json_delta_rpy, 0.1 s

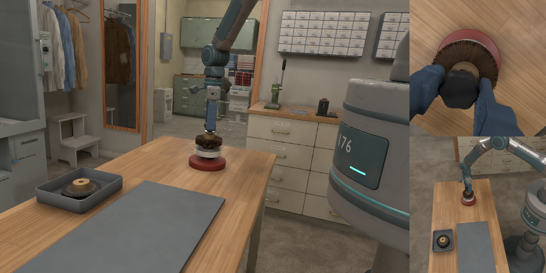R 381 -538 967, 1 0 -100, -2 -100 0, 40. Base. Camera 486 474 1202, -9 -96 -26, -100 7 7

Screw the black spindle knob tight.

{"arm": {"position": {"x": -3.2, "y": 1.4, "z": -0.1}, "rotation": {"roll": 0.3, "pitch": -0.2, "yaw": -10.6}, "grip": 0.34}}
